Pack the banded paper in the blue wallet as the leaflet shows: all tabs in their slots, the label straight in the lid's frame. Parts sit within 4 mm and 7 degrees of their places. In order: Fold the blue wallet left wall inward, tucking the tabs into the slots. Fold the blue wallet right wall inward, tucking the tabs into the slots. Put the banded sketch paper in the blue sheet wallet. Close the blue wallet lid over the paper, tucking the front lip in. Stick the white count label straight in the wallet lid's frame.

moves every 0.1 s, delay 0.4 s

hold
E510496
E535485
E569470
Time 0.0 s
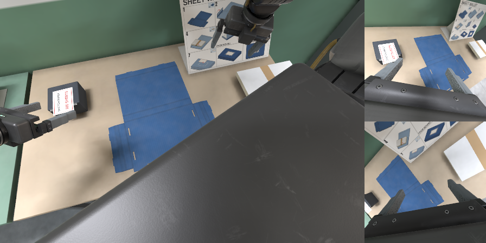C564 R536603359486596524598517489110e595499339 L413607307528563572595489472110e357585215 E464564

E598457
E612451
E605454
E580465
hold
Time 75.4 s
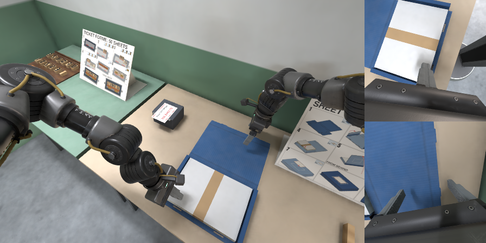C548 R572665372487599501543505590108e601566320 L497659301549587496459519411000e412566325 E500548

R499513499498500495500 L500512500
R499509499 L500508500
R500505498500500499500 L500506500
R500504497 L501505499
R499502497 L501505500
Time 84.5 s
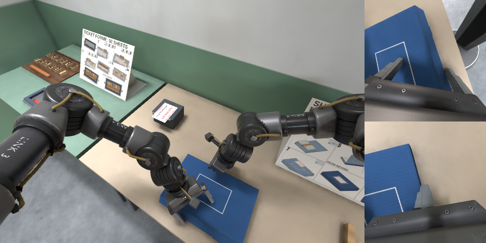C548 R529670338479594526554489584000e600579317 L512670294544586476417529452110e429578325 E500548

L507501514502499504500
L507503513502499504500
L506504512503498507500
R494501491 L505505510504498508500
L505506509504498509500
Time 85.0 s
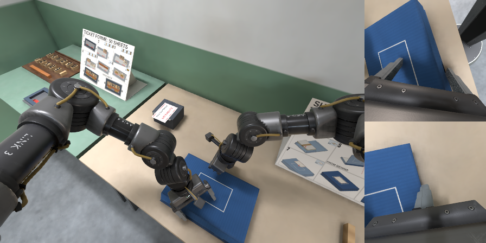C548 R529670338479594526554489584000e600579317 L514668296541589481416529453109e434575325 E500548

L505507509503498510500
R495501493 L504508508502499510500
R496501494 L503508506501499509500
R496501495 L501507503500500509500
R497501497 L499505500499501508510
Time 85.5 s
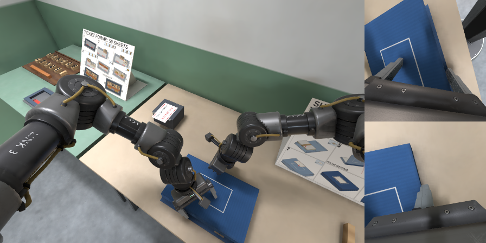C548 R529670338479594526554489584000e600579318 L515669298537592486416527453109e439573326 E500548

R498501498 L498504497
R499501499 L497504495498502506500
R499501500 L498504495
R500501501 L498501495
R501501502 L497496494497502501500
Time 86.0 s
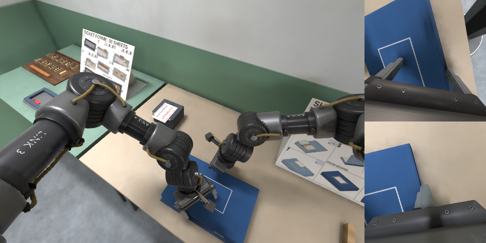C548 R529670338479595525553490584000e600579317 L515669297529595490416521451108e445571326 E500548

R502500503 L497490494496502499500
R502499503 L498491498
L499495499
hold
hold
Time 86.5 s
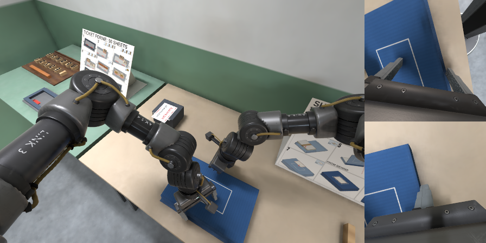C548 R529670338478595523553492584000e601579317 L514668296526596489414518451110e447570325 E500548

hold
R500498499 L499495500
R500495499 L499490500500499500500
R500492499500501500500 L500483500497495499500
R500490499500503501500 L501478500494490497460
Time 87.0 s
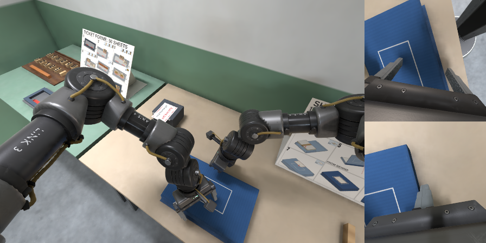C548 R529670339478595523553492584000e601578317 L513666295527595486414517452110e445569326 E500548

R500487498500504501500 L499472502492485496460
R501485498499505501500 L497469505490482495460
R501485498499505501500e501487502 L492471512488479494460
R501485498499506501500 L488476518487476493460
R501485498499507501500 L486483523486473493460
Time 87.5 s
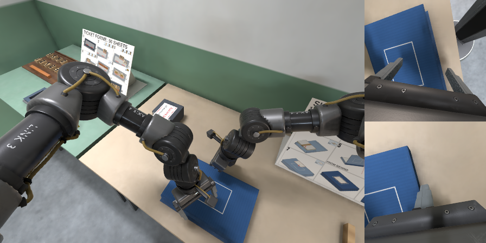C548 R529667339478595524555492583000e602577317 L513660295530594484418517446110e442565327 E500548

R501485497499508501500 L484488525484472492460e446510491
R502485496499508501500 L484491527484471492474
R503485495499508502500 L483492528484471492500
R504486494499508502500 L483494528484471492500
R505487493499508501500 L483495529485471492500
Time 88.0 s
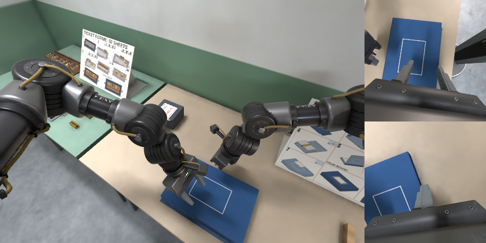C548 R530660338478594525563494578000e603572318 L509647302546587481447510416052e421564326 E500548

R506489492499508501500 L482496529485471492500
R506491490499508501500 L481496530485471492500
R507492489500508502500 L481497531484470492500
R507494488500508502500 L482498530484470492500
R508496487499507501500 L481498530485471492500e476511481
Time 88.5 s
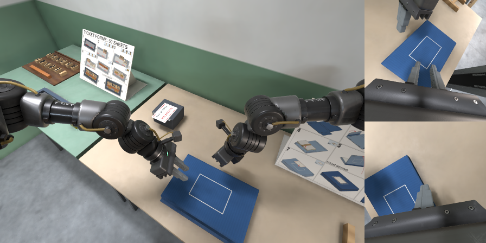C548 R532652335479594526573497568000e604567318 L501643316566574487495487401026e396571319 E500548

R508497487499508501500 L481498531485471492500
R508498487499508501500 L480499531485471492500
R508499486499508501500 L479500532484470492500
R508499487499507502500 L479500531484470492500
R508500487499508502500 L480500531485471492500
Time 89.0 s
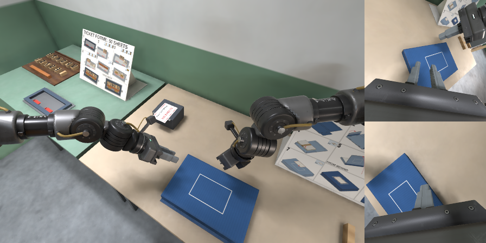C548 R535649330480594528582500557000e607565317 L491642331578563506539459418026e381578308 E500548

R509501486499508501500 L480501531485471492500
R508501486499508501500 L479501532485471492500
R508501487499508501500 L478501531486471490500e495506493
R508501487499508501500 L479500531490472488500
R508501486499508502500e501497500 L481500532495474483500
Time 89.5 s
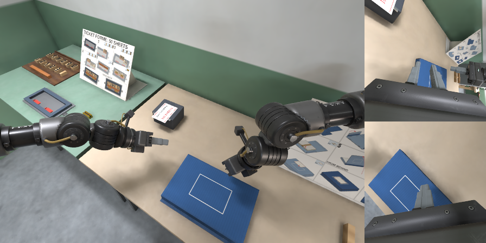C548 R539648323482594530589503545000e609564316 L481641347577557530564434460026e373583300 E500548

R508501487499507502500e500493500 L482499533501475479500
R508502488499507501500e497491503 L482501532504476478500
R506504489499507501500e495494504 L485504528505478479500
R505505491499506501500 L491507523505480481500
R504505493499505501500 L497509517504483483500
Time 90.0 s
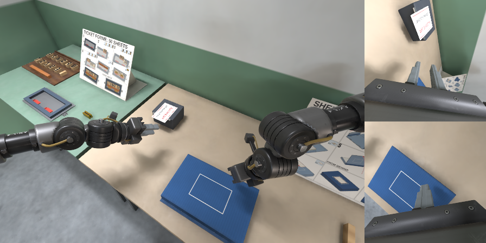C548 R543648316484594531594506532000e609564316 L471641363568550554556418507026e371589296 E500548

R504504495500505501500 L500508511503486486500
R502503497500504501500 L501506506503488489500
R501502498 L501503503502492494500
hold
hold
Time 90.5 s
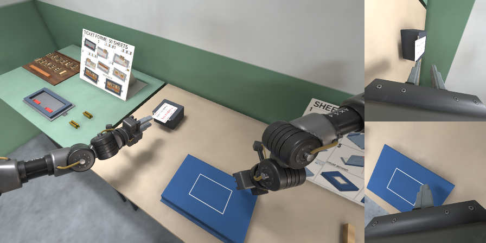C548 R547650311485594531597509521000e608563316 L464644376556525579520403516026e376606288 E500548

hold
L503510503501500500500
L505520508
L508525514502500499500
L510522518
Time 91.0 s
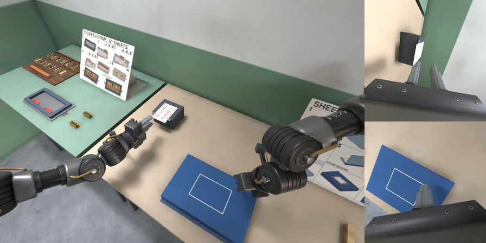C548 R547651310485594531598509518000e608564316 L464646378549517586509402515026e381613286 E500548

L511516518501500499500
L509507517501500499500
L508502514502500499500
L507501512502500499490
L505501509502500499500
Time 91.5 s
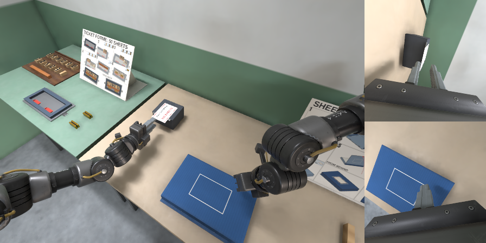C548 R547651310485594531598509518000e608564316 L467654383549515586508401513026e389618287 E500548

L503500506502500499474
L502499502
L500497500
L500496500499500501500
L500491500498500501500
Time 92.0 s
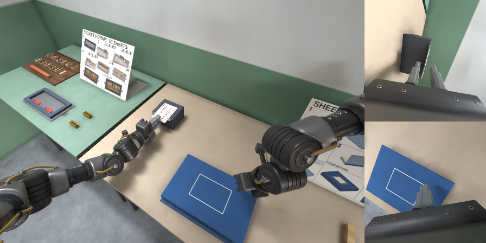C548 R547651310485594531598509518000e608564316 L471657390550511586506401510020e397620291 E500548

L500481500497500502500e486486507
L500473500496500502500e483481509
L499469499497500502500e482480508
L500471499497500501500
L500482500
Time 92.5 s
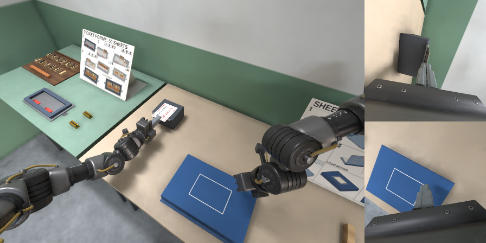C548 R547651310485594531598509518000e608564316 L472654391550511586506401510000e397620291 E500548

L500492501
hold
hold
L505500492500505501500
L511500484500511501500
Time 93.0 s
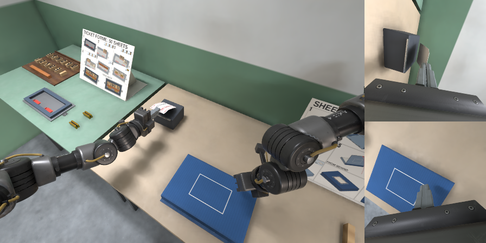C548 R547651310485594531598509518000e608563316 L472642391549517586508401515000e389611295 E500548

L517500475500516501500
L521500469500519501500
L526500461500523501500
L529500455500525501500
L531500450500527501500
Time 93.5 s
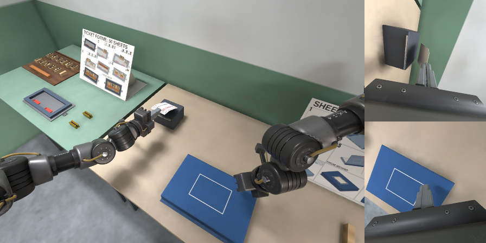C548 R547651310485594531598509518000e608563316 L474642388555518582510402515000e388610295 E500548

L531500449499527501500e497486508
L531500449499528501500e501485512
L529501450500528502500
L530502449500528502500
L529501448500528501500
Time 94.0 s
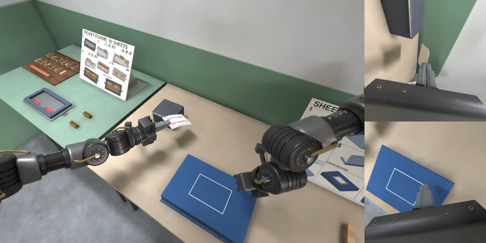C548 R547651310485594531598509518000e608563316 L487642368581519556516402509000e383606295 E500548

L529502448499528501500
L527503449499527501500
L525504452500527502500
L522507456500527502500
L518509464500525501500
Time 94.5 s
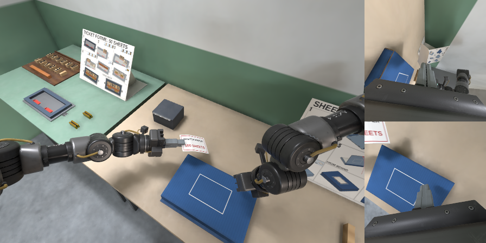C548 R547651310485594531598509518000e608564316 L501642343597521513521402501000e386600301 E500548

L514510470500522501500
L509508478500518501500
L505506485500514501500
L503503492500509501500
hold
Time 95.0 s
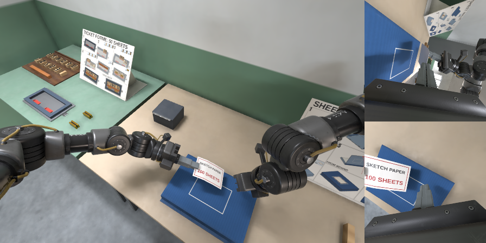C548 R547651310485594531598509518000e608564316 L513645320592523469522403492000e399597310 E500548

L500500499
hold
hold
hold
R498501499 L499505500501500503500
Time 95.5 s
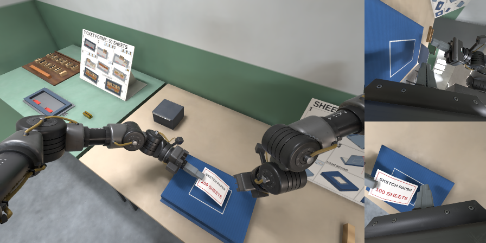C548 R547651310485594531598509518000e608564316 L516648313583524450521403487000e409595315 E500548

R495503498 L498510499503500506500
R491506497 L498512499504500507500
R490508496 L498512499505500507500e503489505
R488509495 L498514500506500509500
R488509495 L499516500506500510500
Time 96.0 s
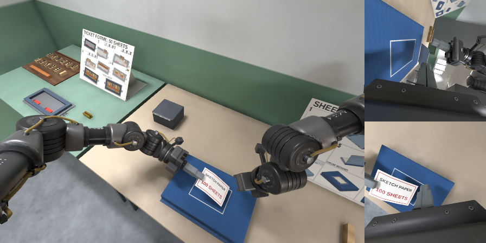C548 R547651310485594531598509518000e607564317 L516649313583526450522403487000e409594316 E500548

R489508495 L500517500505500508500
R491506496 L500516500503500506500
R492505497 L500514500
R495504498 L500511500
L500507500
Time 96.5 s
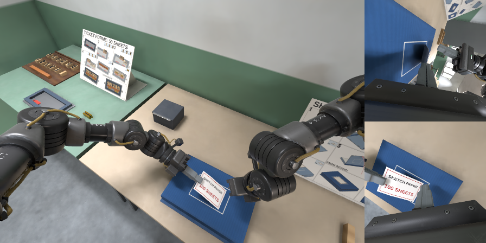C548 R542656308485594531598509518000e599568320 L515656313578542454536409478000e412590318 E500548

hold
hold
hold
R491504498 L501499500501499500500
R482510497
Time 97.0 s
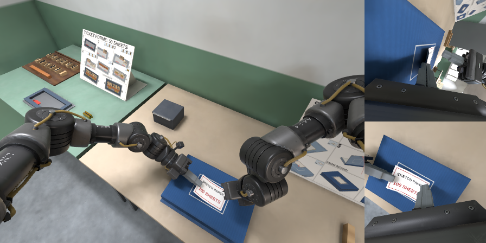C548 R539658307485594531598509518000e593570322 L515662313576547455540412476000e415591318 E500548

R478514495 L501500500
R480516494
R487515495
R495514498 L501500500500500500514
R500510500
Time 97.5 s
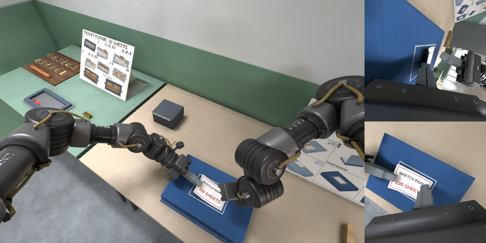C548 R535660306485594531598509518000e588572323 L515662313576547456541412476000e414591318 E500548

R500506501 L500499500500500500515
L497497502
L493495505499500500504
L487491509
L479485514500500500511
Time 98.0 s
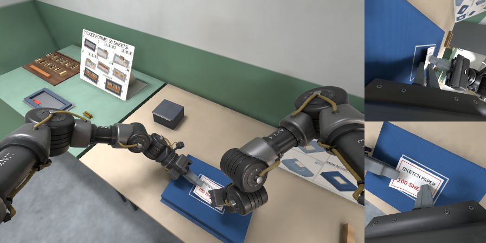C548 R530666305485594531598509518000e582579323 L515662313576547456541412476014e414591318 E500548

L475477515
R500502500 L474472516500500500510
R497496502e491491504 L476467515
R493490505e483479508 L479465513500500500504
R484490509 L484468509
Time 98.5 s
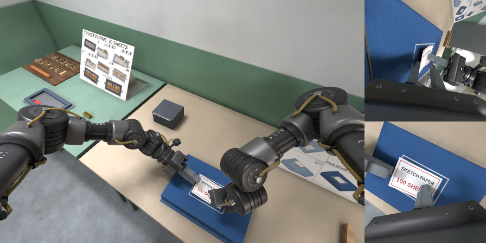C548 R530667305485594531598509518000e582579323 L511659316576547455540412476031e410588319 E500548

R479495511 L489474506
R482505510 L495485502
R489511507 L499494501
R496511503
R498505502
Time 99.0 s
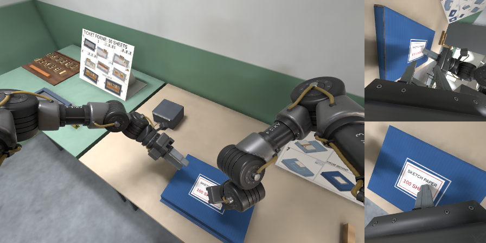C548 R527664307485594531598509518000e577573325 L499643323576547456540412476045e399576318 E500548

R496498503
R492492505
R484491510
R480496512
R484504509
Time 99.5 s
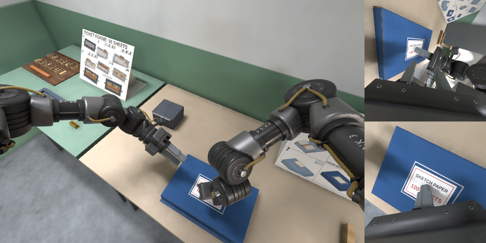C548 R521666310485594531598509518000e574576325 L498639324576547456540412476045e397574319 E500548

R490508506
R496508503
R499505501
R500503500
hold
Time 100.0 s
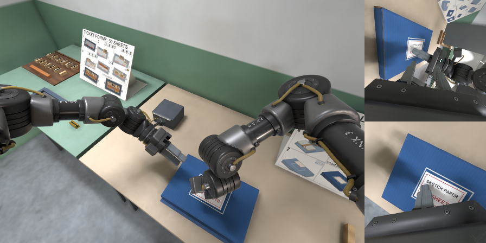C548 R515665314485594531598509518000e570574326 L498639323576547455540412476045e398574319 E500548

hold
hold
hold
R500492500
R501479500500500500540
R507465503500500500540
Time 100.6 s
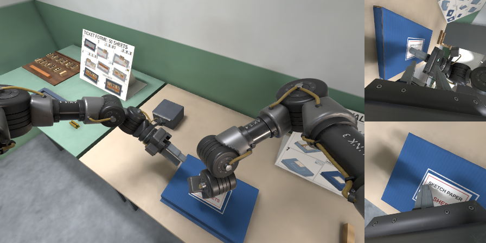C548 R513666315485594532598509518000e569575326 L498639324576547456540412476045e398574319 E500548

R515459505500500500540e510453505
R528460510500500500540e529451501
R538465514500500500528
R545469517
R546472518
R542476516
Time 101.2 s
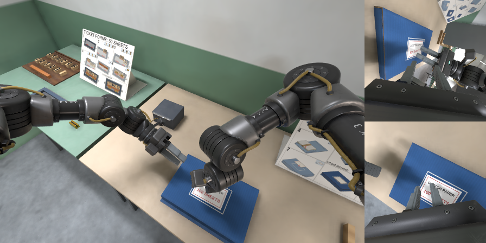C548 R516654315485594531598509518032e571563327 L498639323576547455540412476045e398574318 E500548

R536479514
R528484511
R521488508
R512493505
hold
